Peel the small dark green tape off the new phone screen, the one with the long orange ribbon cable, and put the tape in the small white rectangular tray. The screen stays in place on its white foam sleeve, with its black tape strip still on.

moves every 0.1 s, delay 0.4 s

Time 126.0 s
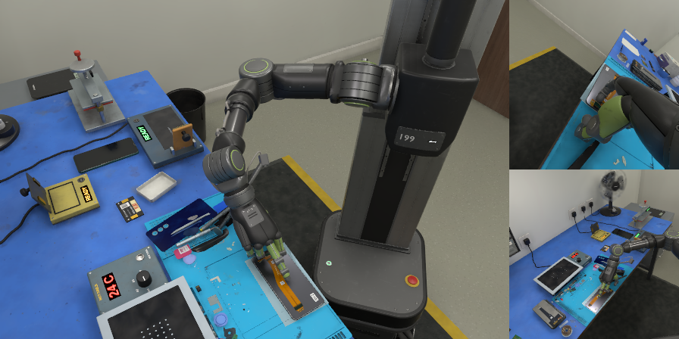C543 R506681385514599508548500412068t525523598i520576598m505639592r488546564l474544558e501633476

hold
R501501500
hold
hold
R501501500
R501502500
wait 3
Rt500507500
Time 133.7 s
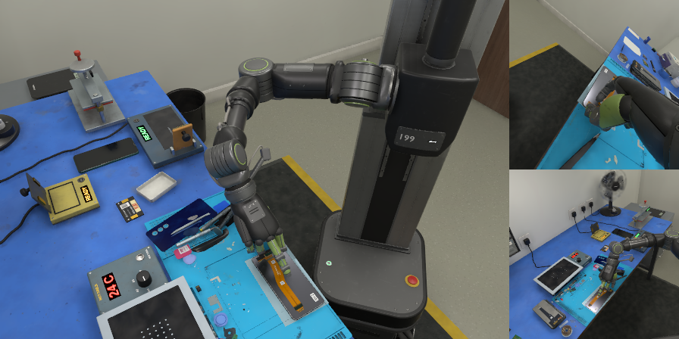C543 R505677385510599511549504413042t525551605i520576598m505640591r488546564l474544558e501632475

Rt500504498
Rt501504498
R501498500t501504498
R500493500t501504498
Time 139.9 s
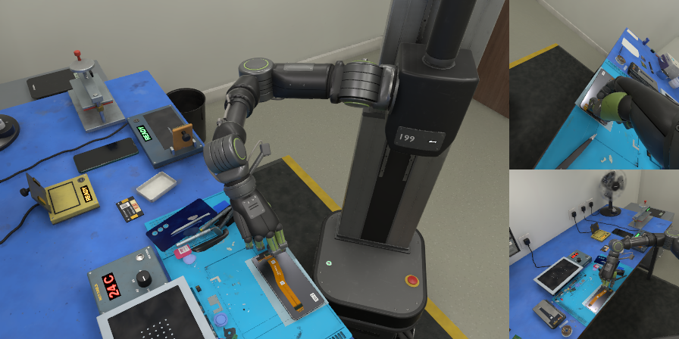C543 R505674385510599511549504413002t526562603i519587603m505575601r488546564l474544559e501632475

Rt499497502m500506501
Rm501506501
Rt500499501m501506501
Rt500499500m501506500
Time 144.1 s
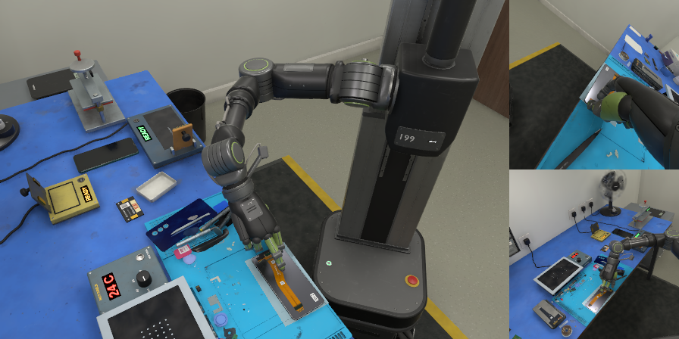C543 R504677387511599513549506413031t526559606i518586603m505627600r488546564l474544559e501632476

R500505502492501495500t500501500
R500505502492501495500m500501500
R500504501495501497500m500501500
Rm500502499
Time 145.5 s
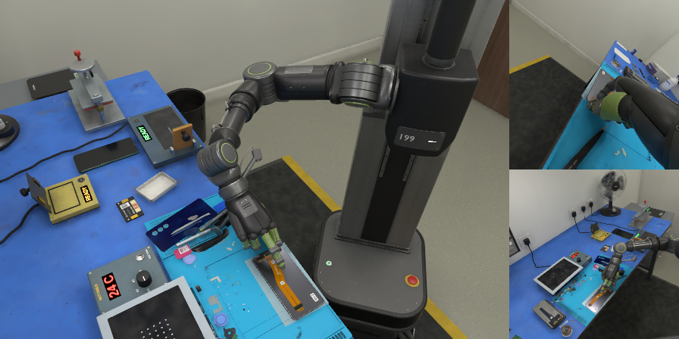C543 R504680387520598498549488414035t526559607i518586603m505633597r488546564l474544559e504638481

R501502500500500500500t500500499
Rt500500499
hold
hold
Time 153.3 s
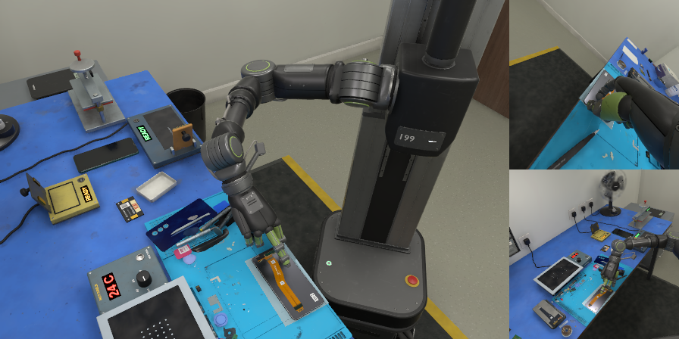C543 R504675387508600505555500416037t526559607i520585605m505639592r488546564l474544559e503635479

Rt502483507
Rt504486504
Rt504488502
Rt502489501
Rt500485502
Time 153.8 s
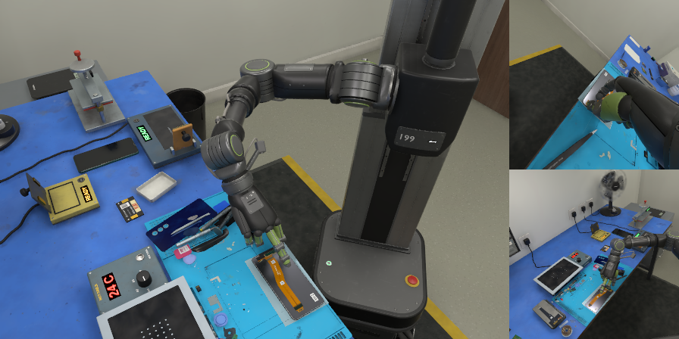C543 R504674387508599507555501416038t526559607i520585605m505640591r488546564l474544559e502634478

Rt499482503
Rt499487502
hold
hold
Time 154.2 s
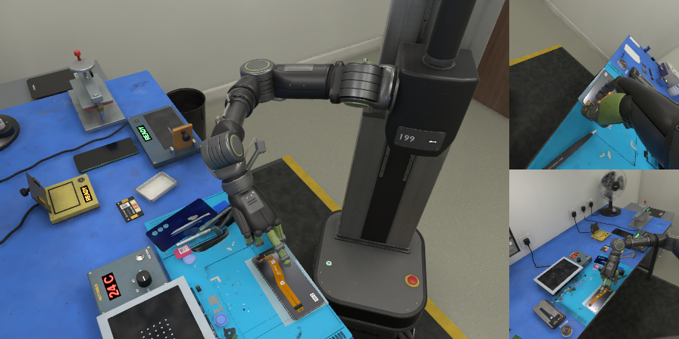C543 R504674387508599507555501416052t529544611i520585605m505640591r488546564l474544559e502634478

Ri505495503
hold
Ri505494503
Ri504494502
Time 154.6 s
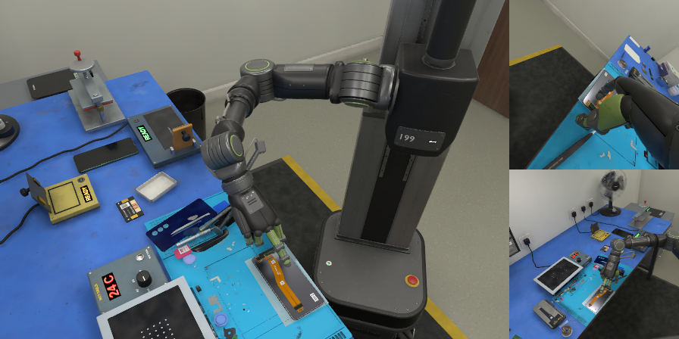C543 R504674387508599507555501416069t528527614i520585605m505640591r488546564l474544559e502634478

Ri503494502
Ri501494502
Ri500494501
Ri499494501
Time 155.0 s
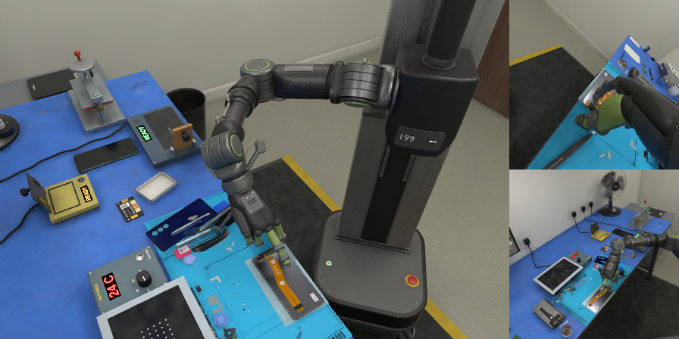C543 R504674387508599507555501416068t528526614i525580608m505640591r488546564l474544559e502634478

Ri499494501
Ri499494501
Ri499493500
Ri499491499
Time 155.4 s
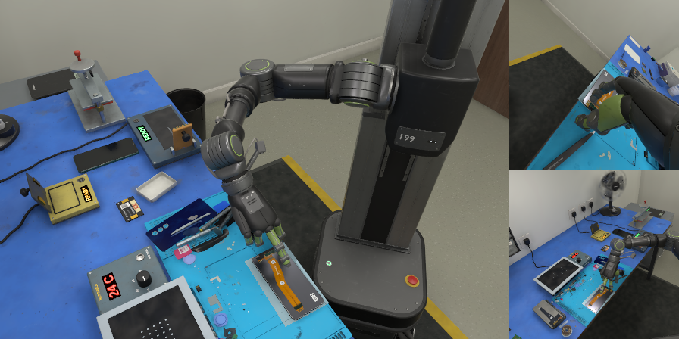C543 R504674387508599507555501416064t528526614i527573610m505640591r488546564l474544559e502634478

Ri499490498
R502501498501500500500i499490497
R503502494502500501500i498490496
R504504491502500502500i498490496
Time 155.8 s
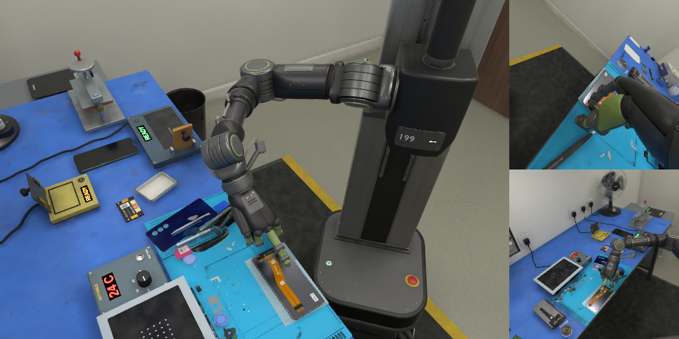C543 R504674387508599507555501416061t528526614i526566611m505640591r488546564l474544559e502634478

R504504490502500502500i499492497
R505503490502500502500
R505503490503500502500
R505503489503500502500
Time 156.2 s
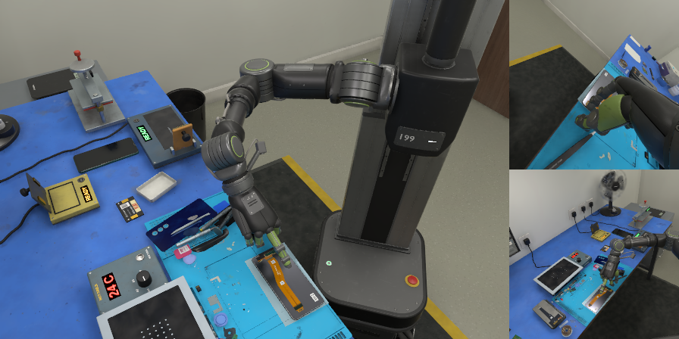C543 R504674386507599508555503416055t528526614i524554608m505640591r488546564l474544559e501633476

R504503489502500502500
R504502492
R502502496501500501500
R501501499
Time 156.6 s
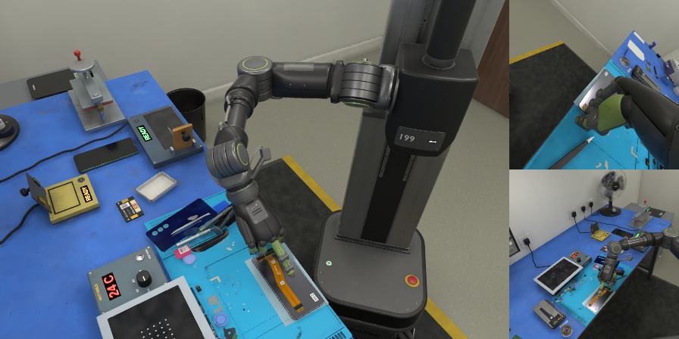C543 R506675382505599511555507417051t528526614i523546605m505640591r488546564l474544559e500629472

hold
hold
hold
hold
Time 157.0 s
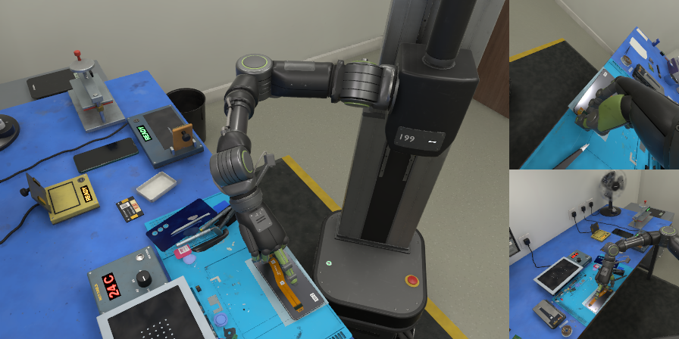C543 R507676379503599514555510417051t528526614i523546605m505640591r488546564l474544559e499626468

R501500500
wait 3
Ri500503502
hold
hold
Ri500502502
hold
Ri501502502
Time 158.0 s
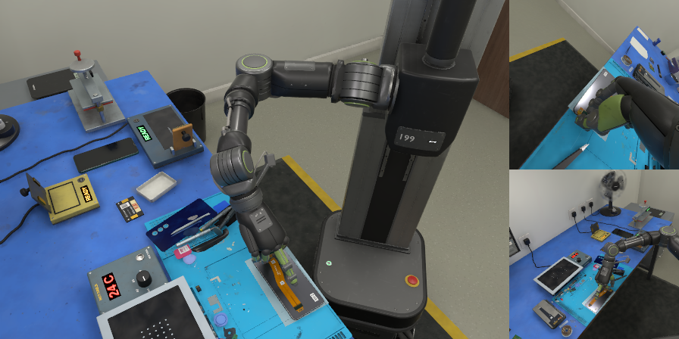C543 R507676379503599514555510417051t528526614i524547606m505640591r488546564l474544559e499626468

Ri501504502
Ri501504502
Ri500503501
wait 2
R500501501498501497500
R500502503495502493500
R500504504494504492500
R501504503495504492500
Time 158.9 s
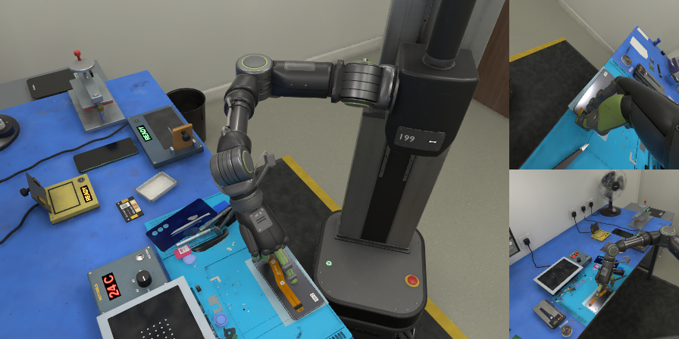C543 R507676379503599514555511417055t528526614i524554610m505640591r488546564l474544559e499626468

R501502502497502495500
hold
hold
R501501499
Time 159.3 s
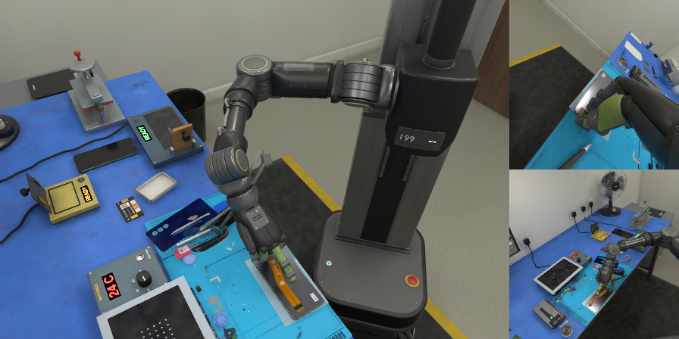C543 R507677380510599509553502415055t528526614i524555610m505640591r488546564l474544559e500628471

hold
hold
hold
R500502501501500499500
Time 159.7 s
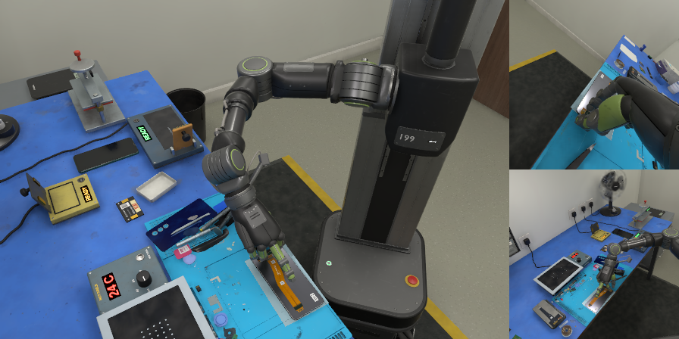C543 R507677380515599506551497414055t528526614i524555610m505640591r488546564l474544559e500630473

R500503501
R501504501
R501503500501500500500
R501502500
hold
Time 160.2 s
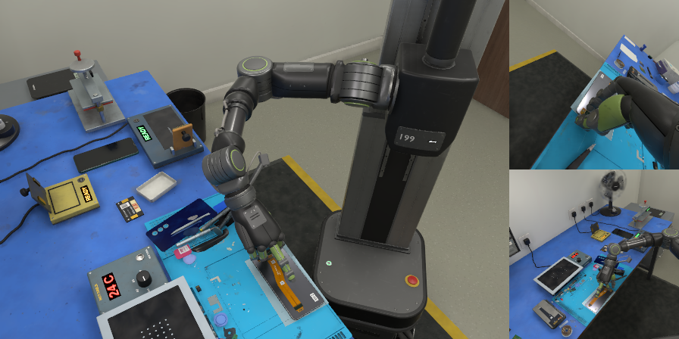C543 R507677380515599506551498414055t528526614i524555610m505640591r488546564l474544559e500630472

hold
hold
hold
R501502500
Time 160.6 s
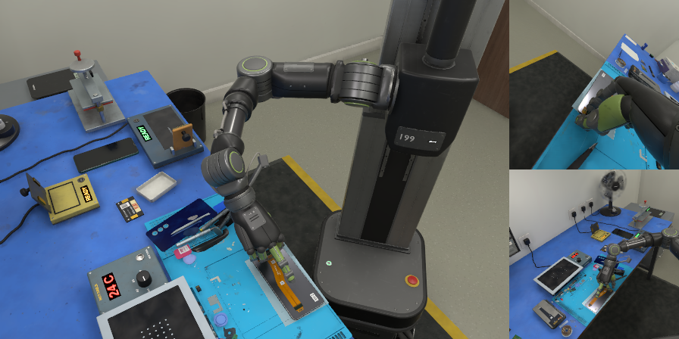C543 R507678381516598507551498414055t528526614i524555610m505640591r488546564l474544559e500629472

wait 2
R500501500
Ri500499500
Ri500498500
Ri500499500
Ri501502501
R501501500i500502501
hold
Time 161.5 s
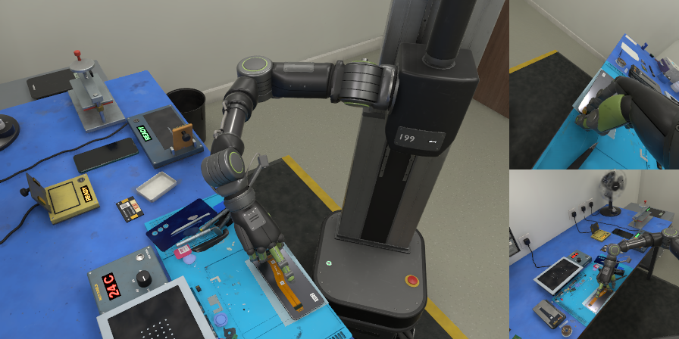C543 R507678381516598507551498414055t528526614i524554611m505640591r488546564l474544559e500629472

hold
Ri500502501
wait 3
Rt499507499
Rt499505500
Rt499505500i501502501
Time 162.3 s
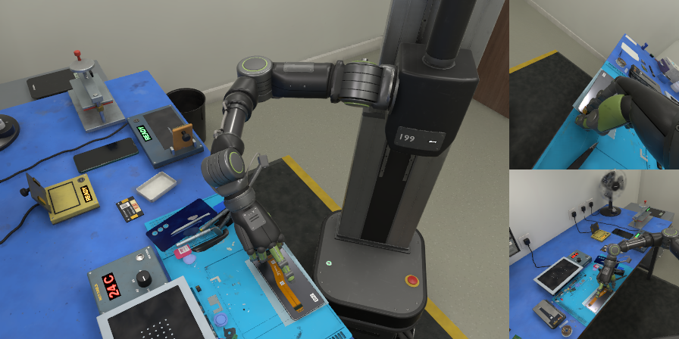C543 R507678381516598507551498414055t528526614i524555611m505640591r488546564l474544559e500629472

Rt500505500
Rt500506499
Rt500506499
hold
hold
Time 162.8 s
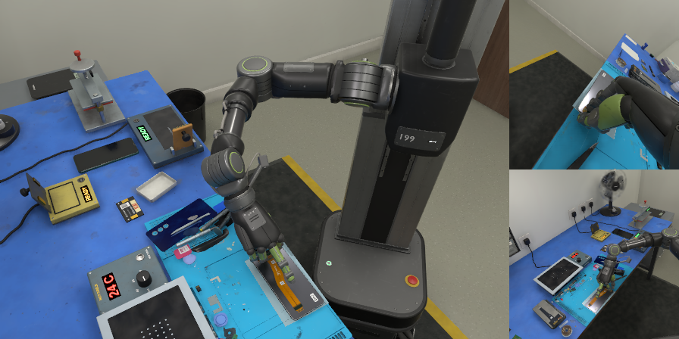C543 R507678381516598507551498414050t527531614i524555611m505640591r488546564l474544559e500629472

Rt500504499
Rt501506498i500502500
hold
Rt500505498i499500500
Rt499502499i499498499
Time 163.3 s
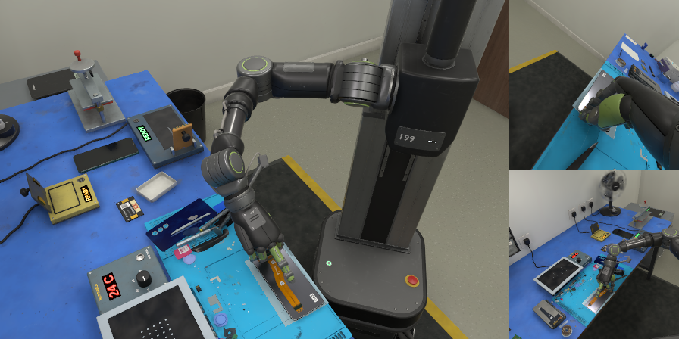C543 R507678381516598507551498414045t528537613i525556611m505640591r488546564l474544559e500629472

R501500500t499499500i499496499
R500498500t499497501
R500496499t500496502i500496499
Ri500499500
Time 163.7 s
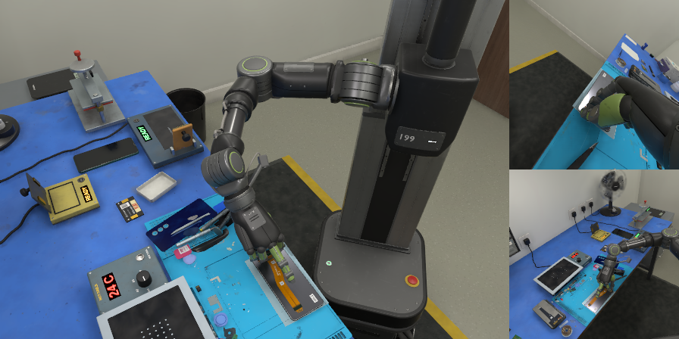C543 R507678381516598507551498414041t528541612i525557611m505640591r488546564l474544559e500629472

hold
Rt500499500i500501500
Ri500502501
Rt501492500i501504501
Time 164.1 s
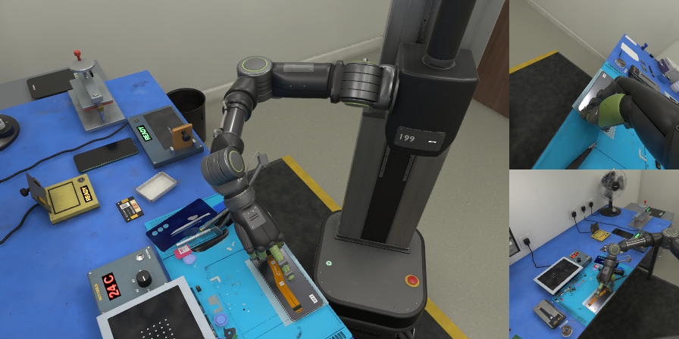C543 R507677381516598507551498414042t527539612i524554610m505640591r488546564l474544559e500629472

Rt501492500i501504501
Rt501491500i501504501
Rt500493500
hold
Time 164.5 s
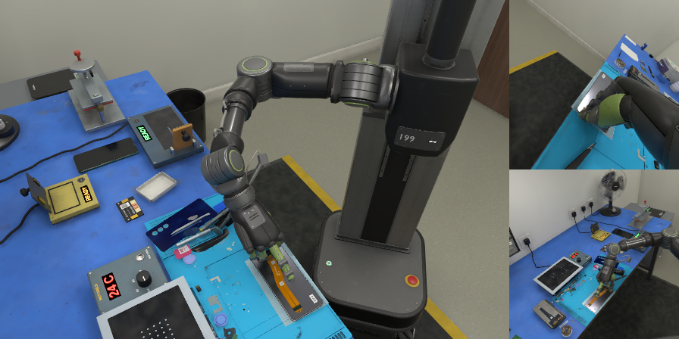C543 R507677381516598507551498414043t527537613i524553610m505640591r488546564l474544559e500629472

hold
hold
hold
hold
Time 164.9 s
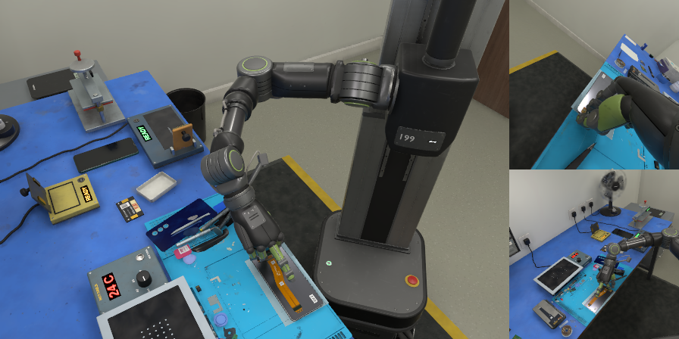C543 R507677381516598507551498414053t528528613i524554610m505640591r488546564l474544559e500629472

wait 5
Ri500504501
hold
hold
hold
Ri501503501
hold
hold
Ri500500499
Ri500499500
Ri499497499
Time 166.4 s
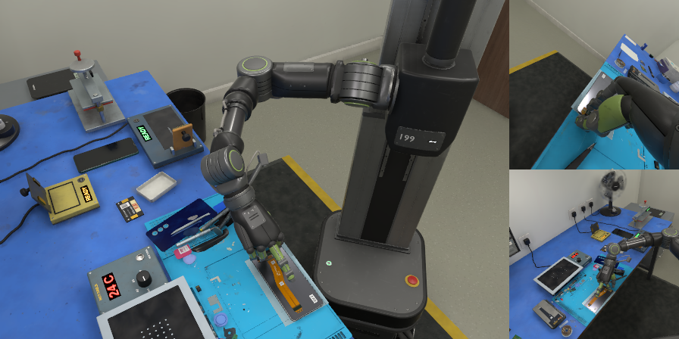C543 R507677381516598507551498414056t528525613i524556611m505640591r488546564l474544559e500629472

Ri499496498
Ri500498499
Ri500498499
hold
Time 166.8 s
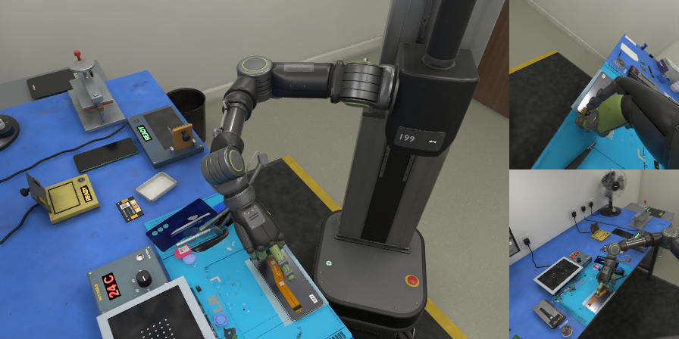C543 R507677381516598507551498414057t528525613i525557611m505640591r488546564l474544559e500629472

hold
R502502500496503498500t500501500
R502503499493505496500
R502503499494505497500
R501503500
R501503500
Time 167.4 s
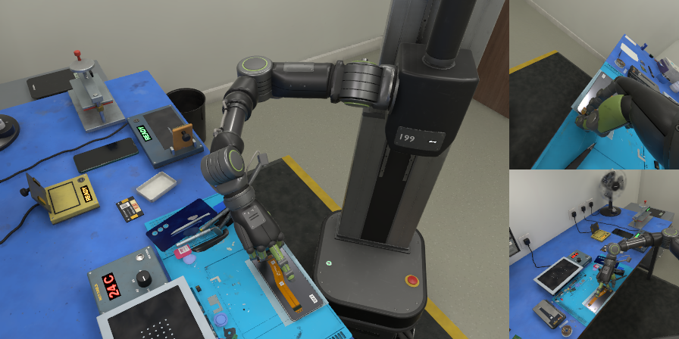C543 R507677381516598507551498414055t528525613i524553610m505640591r488546564l474544559e500629472

hold
hold
hold
hold
